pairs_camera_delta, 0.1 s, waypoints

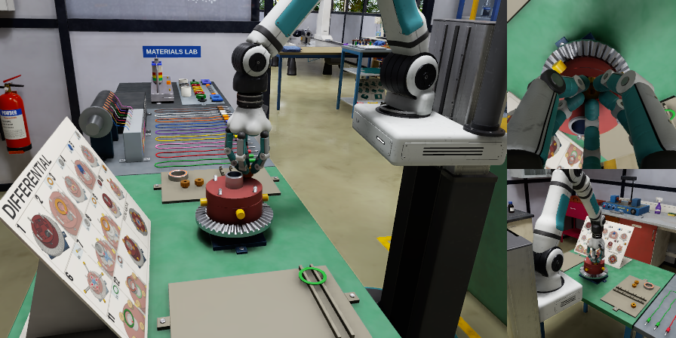R -13 -7 998, -3 93 37, 26 36 -89, 18, tips 0 -17 147, 16 -5 146, 11 13 147, -9 14 146, -16 -5 146. Base. Camera 513, 2 -93 -37

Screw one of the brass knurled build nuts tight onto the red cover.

position x=+0 y=+4 z=+1 rotation rx=-1.0 ry=+35.4 rz=+13.9 grip=+1 thumb thumb_x=+0 thumb_y=+0 thumb_z=+0 index index_x=+0 index_y=+0 index_z=+1 middle middle_x=-2 middle_y=+2 middle_z=+1 ring ring_x=-2 ring_y=+0 ring_z=+1 little little_x=+0 little_y=+0 little_z=+0 | base forward=+0 left=+0 turn_left=+0.0
